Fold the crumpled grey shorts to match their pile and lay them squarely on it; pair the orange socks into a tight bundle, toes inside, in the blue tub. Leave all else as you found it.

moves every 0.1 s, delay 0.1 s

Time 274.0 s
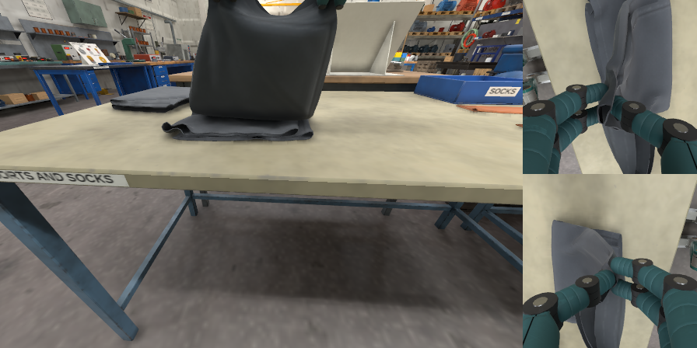C532 R528485334501599511510510401000t500496641i512509645m488508645e593443297 L494481334499599511529490595000t500506642i512491645m488491644e426440302 E502532

R500511488505495499500e508500496 L499512487505506500500m500519491
R500514487504496499500 L499515486504505500500
R500514487504496499500 L499515486504504500500
R500515488504496499500 L499515486504504500500i500519490
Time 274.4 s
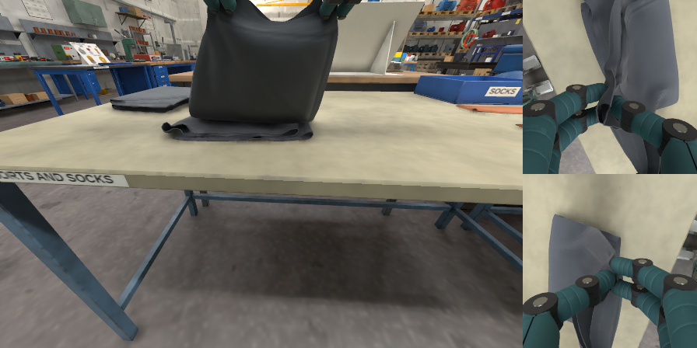C532 R528489330502598518521517404000t500496641i512509645m488508645e597443295 L493486328500598518539483591000t500506642i512491645m488491645e422441301 E502532

R499515488504496499500 L499515486504504500500
R499515488504496499500 L498516487504504500500
R500516489504496499500 L499517489504504500500
R500517491504496499500 L499517490504505500500
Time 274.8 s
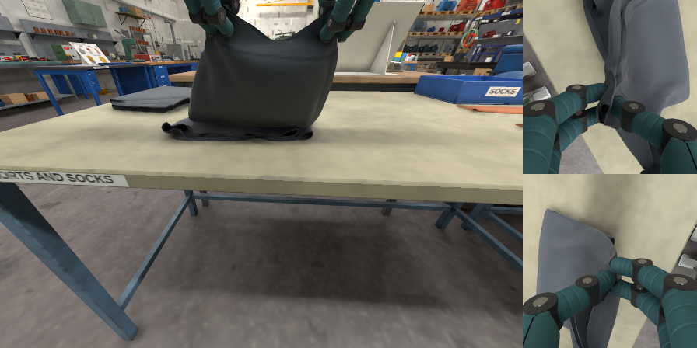C532 R527495325502597524527523406000t500496641i512509645m488507644e599446295 L493492323501597524544478587000t500506642i512491645m488491645e418444300 E502532

R500517491505496499500 L499517490504505500500
R500516491505496500500 L499517490504504500500
R500517491504496500500 L499518489505504500500
R500519491504495499500 L499520490505505500500
